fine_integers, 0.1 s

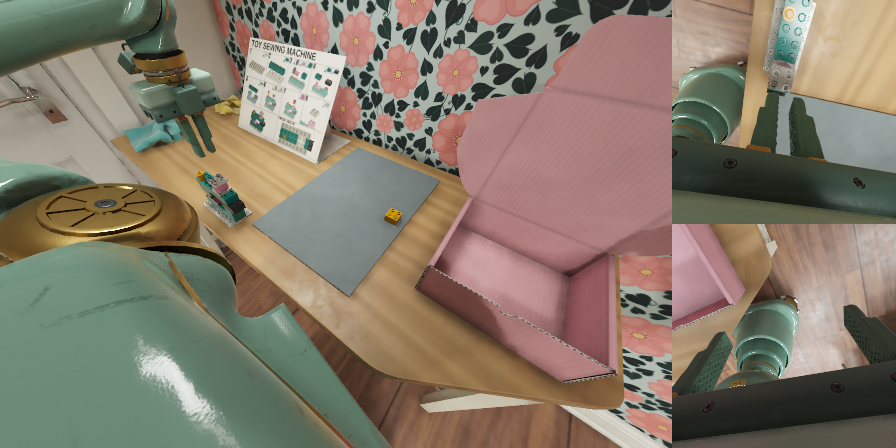R 457 -227 229, 0 0 -100, 0 -100 0, 110. L 230 535 190, 0 0 -100, 98 17 -1, 12. Base. Head 49 49. Camera 159 59 424, 43 50 -75, 75 -66 0
45650,-22735,22938,31411,6,-15,11000,22966,53529,18999,-20162,-24059,71,1231,0,0,0,8508,8514

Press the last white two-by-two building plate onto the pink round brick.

45665,-22731,22915,31413,4,-12,11000,22900,53572,19906,-20169,-24053,79,5231,-1,0,-3,8505,8514
